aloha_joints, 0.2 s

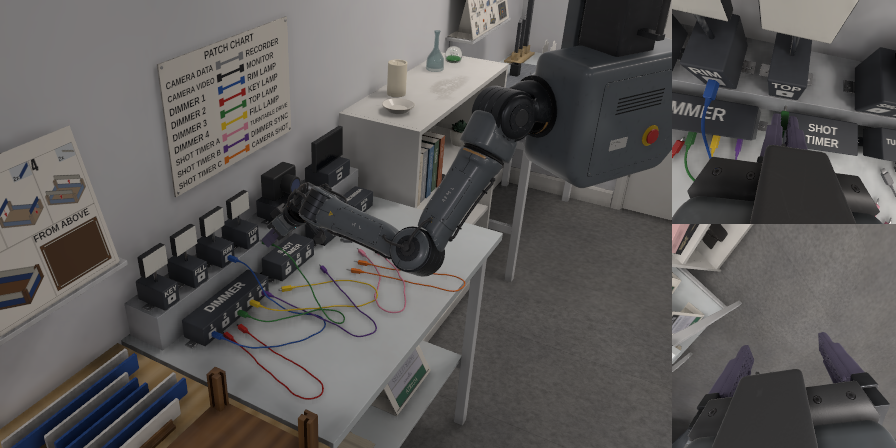R joints 83 69 -102 88 -71 -2 109, 448 -489 176, 0 0 -100, 0 -100 0, 94. L joints -9 35 23 92 -35 -49 58, 479 608 136, 55 33 -77, 50 -87 -1, 11. Torso joints 537. Base. Camera -1008 1194 1126, 76 -40 -51, -47 -88 0
[-0.164, 0.618, 0.406, 1.613, -0.609, -0.854, 1.007, 0.11, 1.450, 1.208, -1.786, 1.540, -1.241, -0.033, 1.902, 1.00, 0.537, 0.000, 0.000, 0.000]

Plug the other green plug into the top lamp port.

[-0.154, 0.622, 0.401, 1.596, -0.606, -0.846, 1.000, 0.00, 1.450, 1.209, -1.787, 1.540, -1.241, -0.033, 1.902, 1.00, 0.537, 0.000, 0.000, 0.000]
